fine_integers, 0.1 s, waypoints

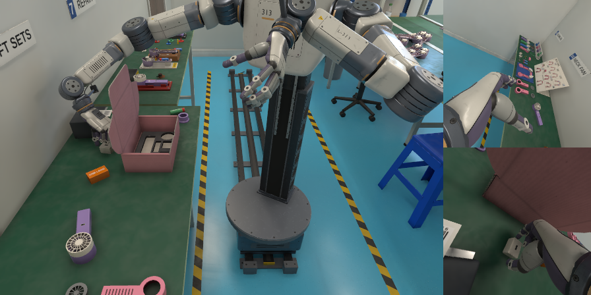R 530 -465 27, 19 -3 -98, -29 95 -9, 35, tips 15 12 124, 15 82 125, 6 44 75, -10 40 66, -21 39 59. L 545 58 401, 58 -67 -47, -65 -73 23, 96, tips 15 12 123, 21 -106 124, 4 -106 125, -13 -107 122, -28 -104 102. Camera 1087 327 671, -70 -39 -60, -49 87 0
53016,-46494,2746,-4430,29215,-867,3547,1501,1215,12450,1540,8160,12547,596,4365,7472,-997,3992,6587,-2144,3880,5942,54474,5763,40143,22040,-6668,11774,9600,1506,1200,12308,2109,-10569,12422,400,-10623,12529,-1253,-10686,12156,-2813,-10439,10221

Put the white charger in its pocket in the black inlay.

53020,-46514,2779,-4434,29210,-885,3451,1503,1464,12449,1541,7920,12548,600,4358,7446,-1001,3983,6586,-2057,3881,5890,54484,5765,40135,22040,-6664,11775,9600,1506,1200,12308,2109,-10569,12422,400,-10623,12529,-1253,-10686,12156,-2813,-10439,10221
